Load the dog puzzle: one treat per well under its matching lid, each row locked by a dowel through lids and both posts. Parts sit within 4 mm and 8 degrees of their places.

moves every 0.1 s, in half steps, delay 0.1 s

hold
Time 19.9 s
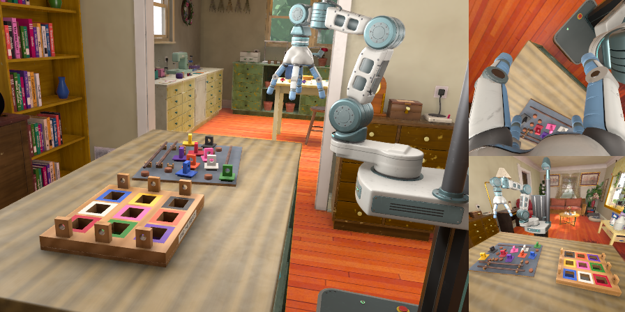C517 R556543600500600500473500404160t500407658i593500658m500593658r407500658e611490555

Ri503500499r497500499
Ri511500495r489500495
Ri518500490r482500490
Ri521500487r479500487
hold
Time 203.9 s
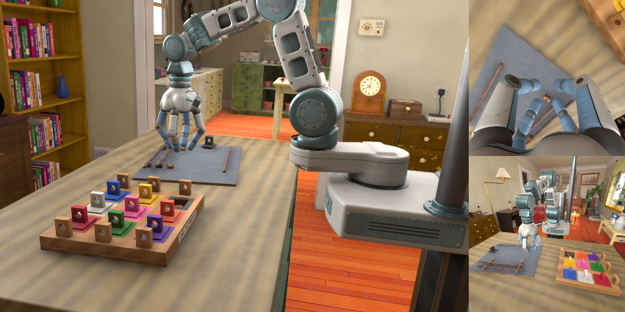C517 R465571519500600500402500520038t500471658i528500657m500529658r471500658e525477492

R523500614
R522500611500502500500
R522500611
R524500612502502501500
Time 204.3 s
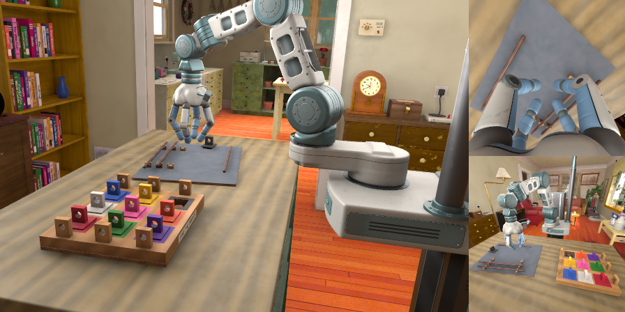C517 R471571546500600499402500521038t500471658i528500657m500529658r471500658e525480509

R524500612502502501500
R522500611
R521502613500502500500
R523504609
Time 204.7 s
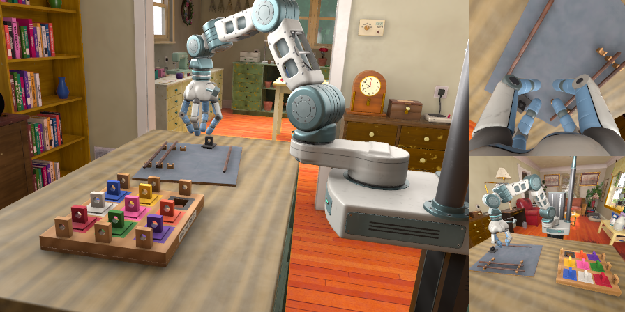C517 R475571570500600499402500522038t500471658i528500657m500529658r471500658e525485525

R521510601502502501500
R517520585
R509528555
R505530526
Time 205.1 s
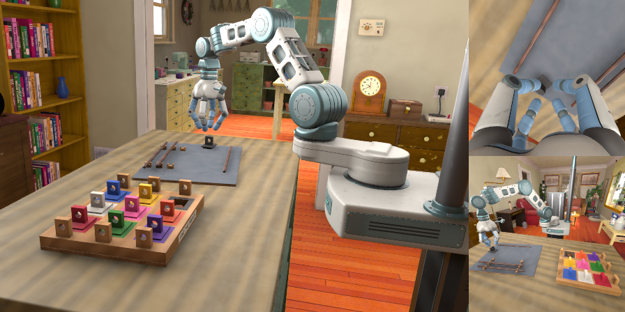C517 R480574590500600499403500523038t500471658i528500657m500529658r471500658e525492537

R502520508
hold
hold
R500498500500502500500
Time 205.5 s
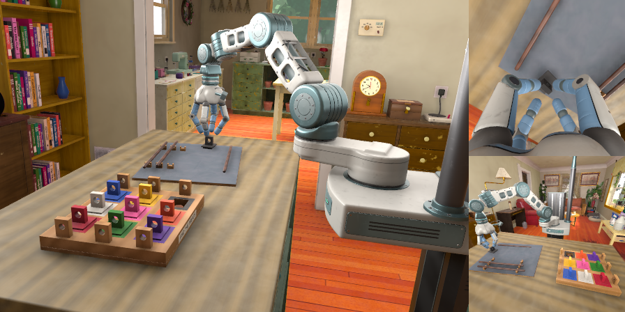C517 R480578592500600500403500523038t500471658i528500657m500529658r471500658e524493538

hold
hold
R500518500500502500500
R500534500501506498500t500506500i495500500m500494500r506500500
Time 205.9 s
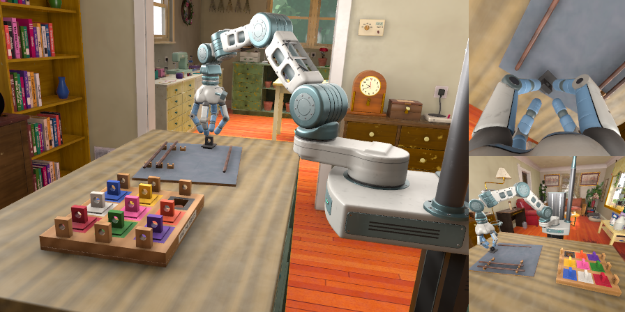C517 R480578592500600500403500524038t500471658i528500657m500529658r471500658e524493539

R501542498
R501536498t500506500m500494500r506500500
R502520501t500506500i495500500m500494500r506500500
R500508500t500506500i495500500m500494500r506500500
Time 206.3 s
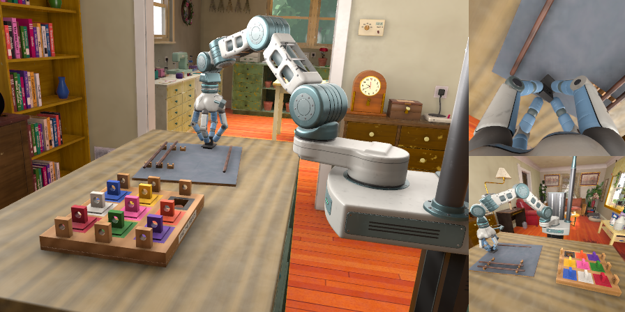C517 R480586592501600500404501526026t500478658i524500657m500523658r477500658e523495540

Rt500501499i495500500m500499499r506500499
Rt500500499i495500500r506500500
Ri495500500r505500500
Ri495500500r505500500
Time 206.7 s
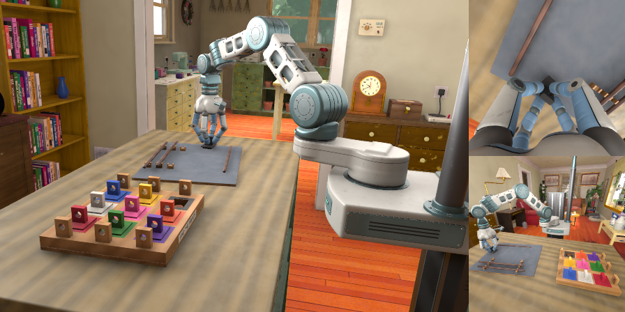C517 R480586592501600500404501526025t500479658i519500657m500523658r483500657e523495540

Ri495500500r505500500
Ri495500500m500499500r505500500
Ri495500500r505500500
Ri495500500r500500499
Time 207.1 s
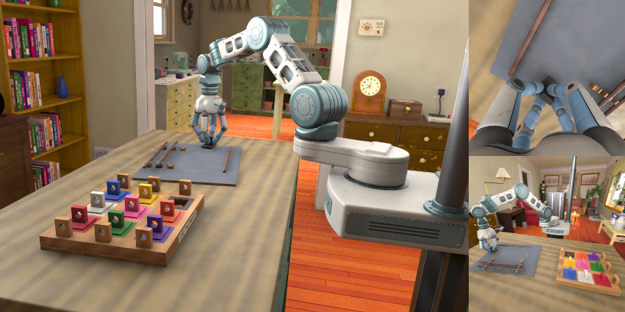C517 R480586592501600500404501526025t500478658i513500658m500523658r489500658e523495540

Rt500503499i497500498m500496498r504500498
Rt500507497i490500494m500489495r511500494
R500496500t500510496i488500493m500486494r515500492
R500482500t500509496i488500493
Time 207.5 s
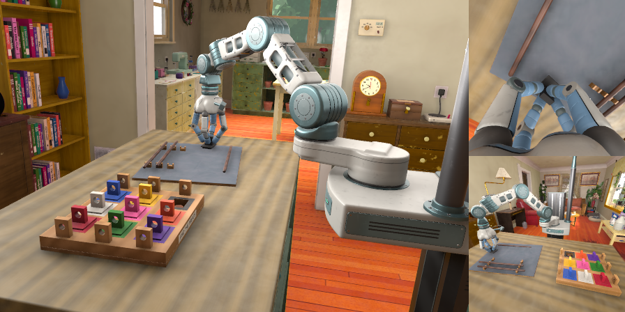C517 R480586592501600500404501526023t500479657i511500657m500521657r490500657e523495540

R500464496
R500442481
R498426461
R496432430500498500500
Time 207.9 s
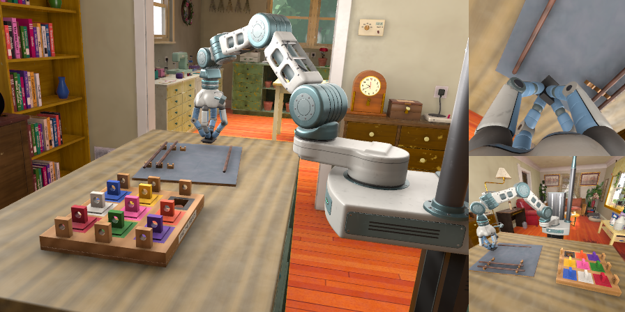C517 R480579590500600500404500526022t500480657i510500657m500521657r490500657e524492537

R494448405t500509496i488500493m500486494r514500492
R492470393500498500500t500511495i486500492m500485493r516500491
R492486388t500512494i484500490m500483491r518500489e511466416
R493496386498498499500t500510495i487500492m500486493r515500491e510474417
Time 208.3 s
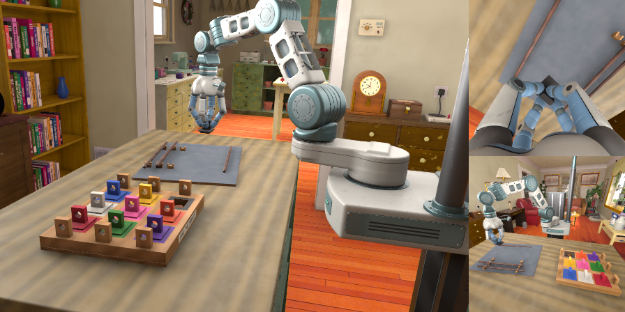C517 R479568569500600501403500525022t500480657i510500657m500521657r491500657e528481518

R494498385t500511495i485500491m500484492r516500490
R493498386498498499500m500483492r517500490
R493500386498498499500t500512494
R492500385498496499500
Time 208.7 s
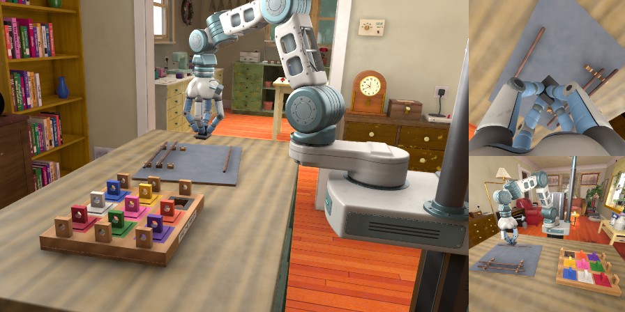C517 R477567545500600501403500524021t500480657i510500656m500521657r491500657e531476501

R493500386t500510496i488500493m499486493r514500492
R493500386t500508497i490500495m499488495r512500494
R493500386500498500500
R492498385t500508496
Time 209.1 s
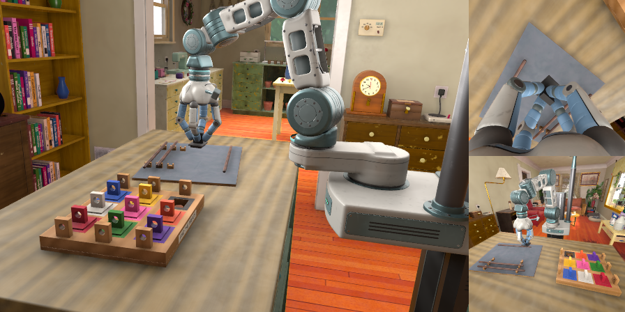C517 R476567520500600500402500522022t500480657i510500657m500521657r491500657e535474488

R493498386498498499500m499488494
R493500386498496499500t500509496i489499494m499487494r513499493
R493500386i490499494m499488494r512499493
R494500385i490499494m499488494r512499493
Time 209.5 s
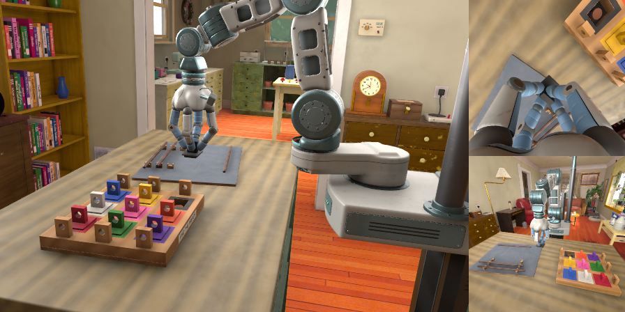C517 R474567499500600501402500520022t500480657i510500657m500521657r491500657e538473479

R494500385498498499500i489499494m499487494r513499493
R493500386t500510496i487499493m499485493r514499492
R492500388499496502500t500511494i485499491m499484491r516499490
R493502395t500512494i485499491m499483491r517499490
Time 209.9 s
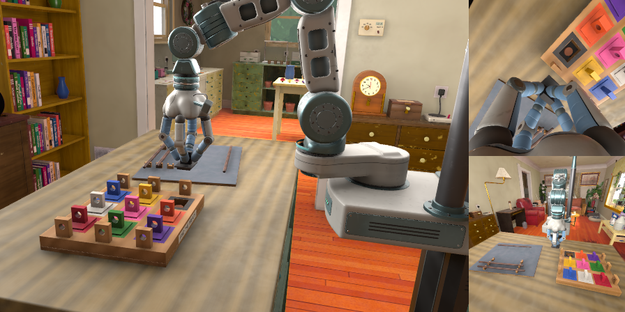C517 R473567471500600500402500519022t500480657i510500657m500521657r491500657e539473467

R494506408t500510495i487499493m499486493r514499492
R495516439t500509496i489499494m499487494r512499493
R499522467t500508497i490499495m499488495r511499494
R500516488i490499495m499488495r511499494
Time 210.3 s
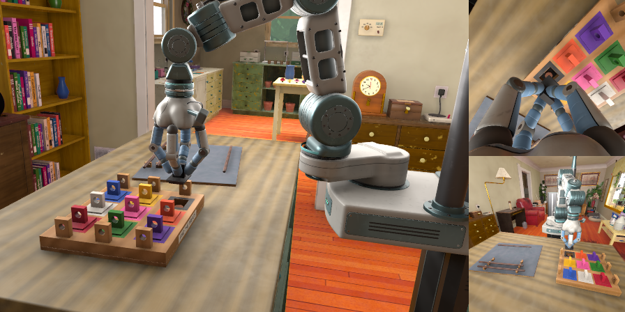C517 R472570455500600501402500518022t500480657i510500657m500521657r491500657e536474461

Ri490499494m499488494r512499493
hold
hold
Ri490499494m499488494r512499493
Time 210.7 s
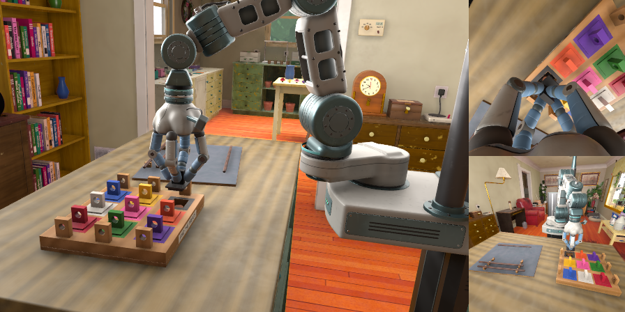C517 R472571454500600500402500518022t500480657i510500657m500521657r491500657e536474461

R500502500i490499495m499488495r511499494
R500514500i490499495m499488495r511499494
R500530500i490499495m499488495r511499494
R502538501i490499494m499488494r511499493
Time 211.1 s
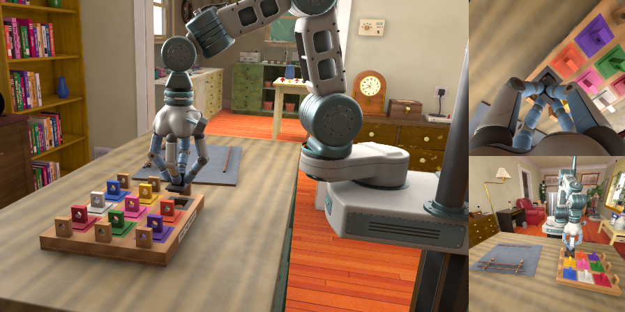C517 R472574454500600500402500518022t500480657i510500657m500521657r491500657e535474461

R502540501500498500500t500509496i490499494m499488494r512499493
R502534501i490499494m499488494r512499493
R500526500i490499495m499488495r512499494
R500514500i490499495m499488495r511499494
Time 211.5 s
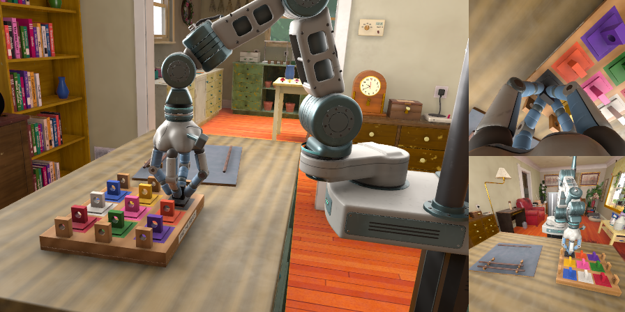C517 R472582454500600500401500517022t500480657i510500656m500521657r491500657e531476461

Ri490499495m499488495r511499494
Ri490498495m499488494r511498494
Ri490498495m499488494r511498494
Rt500507497i493499496m499491496r509499496
Rt500502499i498500499m500497499r503500499
R497500501t500499500i501500500m500501500r499500500
Rt500497500i503500500m500503500r497500500
